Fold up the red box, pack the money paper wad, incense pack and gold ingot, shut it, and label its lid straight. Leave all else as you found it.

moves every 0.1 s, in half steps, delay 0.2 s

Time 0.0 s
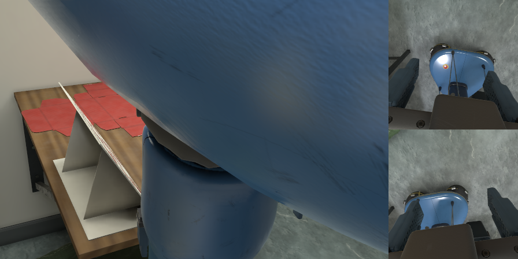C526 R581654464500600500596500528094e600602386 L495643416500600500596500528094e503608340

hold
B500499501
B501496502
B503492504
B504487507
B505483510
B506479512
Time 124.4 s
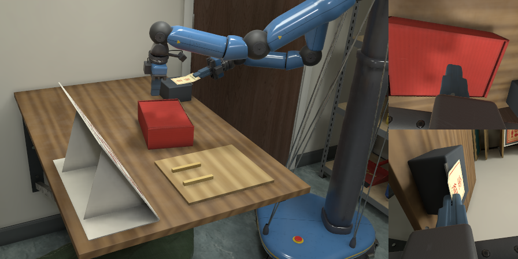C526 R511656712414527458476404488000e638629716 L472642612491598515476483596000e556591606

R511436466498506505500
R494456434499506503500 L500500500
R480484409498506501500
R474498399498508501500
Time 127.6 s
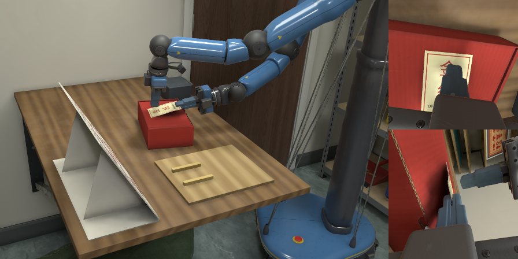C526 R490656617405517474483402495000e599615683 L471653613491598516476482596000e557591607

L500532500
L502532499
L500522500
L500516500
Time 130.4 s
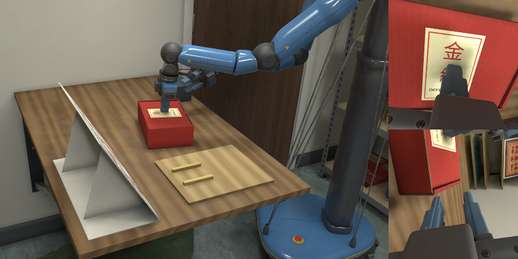C526 R496649653421534449471406482030e618628711 L480660616490598516476482596000e565602608

R500500500 L524472506
L547494512
L548512514
L526518507
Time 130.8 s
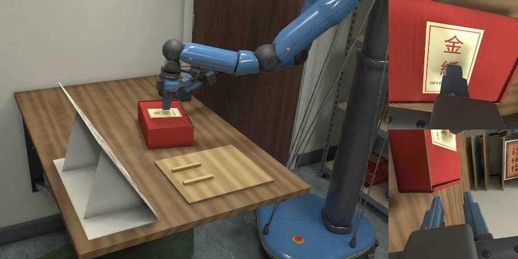C526 R496649653421534449471406482030e618628711 L484657616490598516476482595000e571607609

L505518502
L500518500
L502490495
L508446488
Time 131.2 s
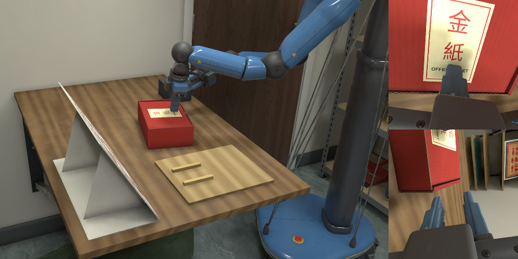C526 R496649653421534449471406482030e618628711 L489661618490598516476482595000e574610609

L518422474500500500530
L528426451
L535442433499500503500
L536450426500500504500
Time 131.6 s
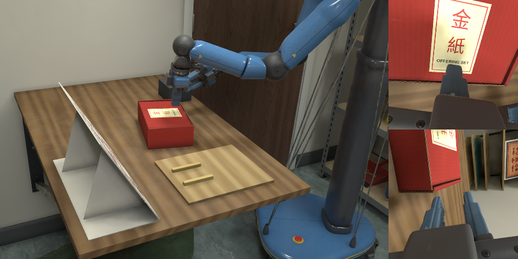C526 R496649653421534449471406482030e618628711 L491649613490598516476482596000e575611606

L536454424500498511500
L535456423497496520500
L531466441496496519500
L517482472497498510500
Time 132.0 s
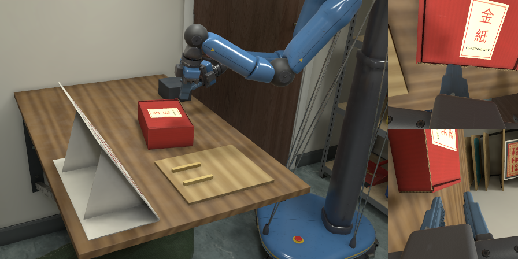C526 R496649653421534449471406482030e618628711 L500637595480597514476481595000e582615600

hold
hold
hold
hold
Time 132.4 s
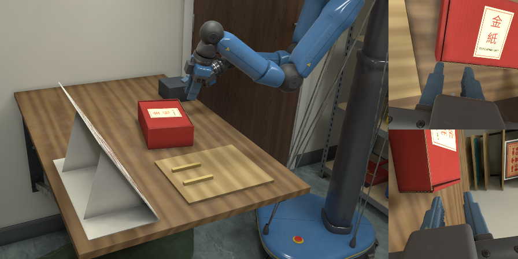C526 R496649653421534449471406482030e618628711 L502634591476596513476481595030e585616599

hold
hold
hold
hold
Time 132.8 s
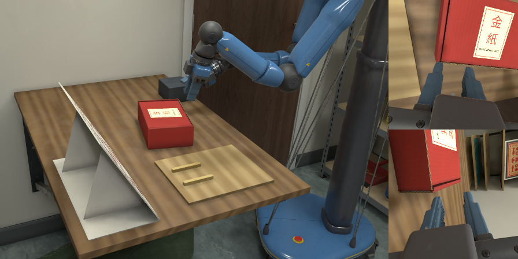C526 R496649653421534449471406482030e618628711 L502634591476596513476481595030e585616599

hold
hold
hold
hold
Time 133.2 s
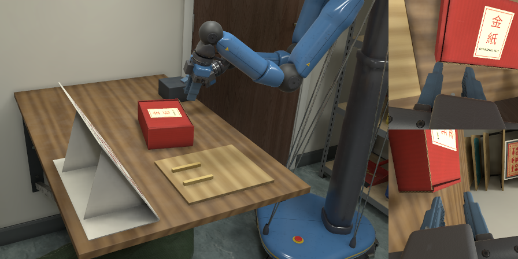C526 R496649653421534449471406482030e618628711 L502635591476596513476481595030e585616599

hold
hold
hold
hold
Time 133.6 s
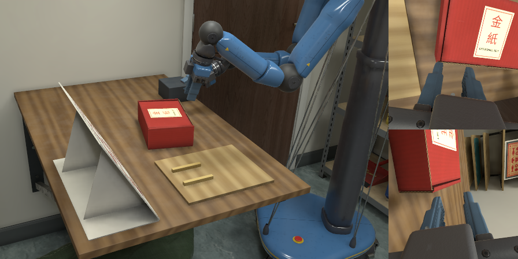C526 R496649653421534449471406482030e618628711 L502634591476596513476481595030e585616599

done
